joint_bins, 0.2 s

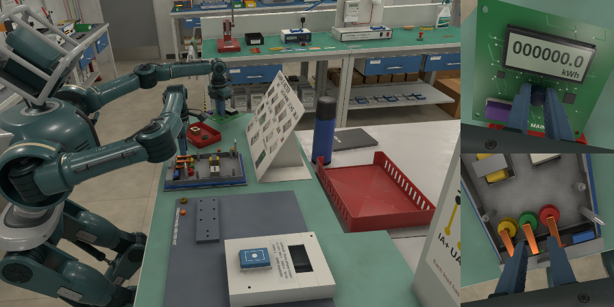R joints 100 2 -89 83 -81 92 -87, 420 74 101, 1 0 -100, -19 -98 0, 25. L joints 101 36 -112 34 108 -88 27, 607 432 72, 0 0 -100, 50 -87 0, 17. Torso joints 266. Base. Camera 418 -1020 710, 13 85 -51, 98 -18 -5

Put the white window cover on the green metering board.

133 148 129 138 132 132 161 151 148 131 112 155 140 126 140 0 127 128 128 128
